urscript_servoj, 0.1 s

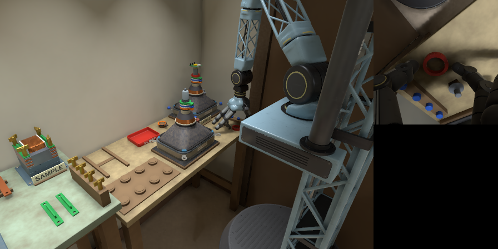R joints 23 39 1 138 -12 3 -66, 442 -156 10, 0 0 -100, 56 83 0, 63, tips 0 -44 176, 30 123 159, 0 42 178, -30 125 157. Torso joints 478. Camera -208 834 646, 64 -60 -48, -69 -73 -1
servoj([0.4071, 0.6801, 0.0190, 2.4132, -0.2150, 0.0511, -1.1484])
rq_move(150)
set_thumb([0.000, -0.044, 0.176])
set_index([0.030, 0.123, 0.159])
set_middle([0.000, 0.042, 0.178])
set_ring([-0.030, 0.125, 0.157])
set_torso([0.478])

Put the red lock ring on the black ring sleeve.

servoj([0.4049, 0.6804, 0.0174, 2.4132, -0.2145, 0.0499, -1.1475])
rq_move(156)
set_thumb([0.000, -0.041, 0.176])
set_index([0.030, 0.125, 0.156])
set_middle([0.000, 0.038, 0.178])
set_ring([-0.030, 0.124, 0.157])
